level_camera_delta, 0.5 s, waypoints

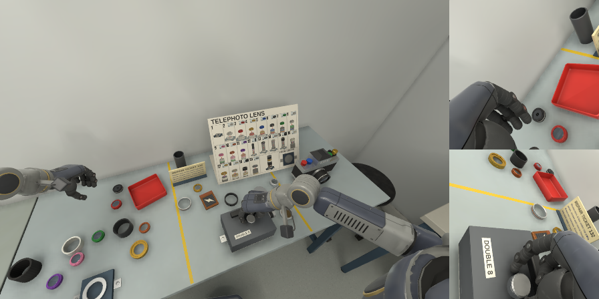R 91 609 271, 0 100 0, -96 0 29, 11, tips -3 29 125, 31 65 125, 7 45 69, -10 42 62, -22 41 56. L -444 510 321, 0 100 1, -6 1 -100, 31, tips 15 -24 124, 21 -69 125, 4 -70 125, -12 -70 122, -28 -72 110. Base. Camera 702, 0 71 71, 100 0 0

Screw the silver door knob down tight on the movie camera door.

R500500500500500500489t514514498i493485497m500500499r500500500l501500499 L501500500500500500501t500501500i500499500m500499500r500500500l500500500 B499500500
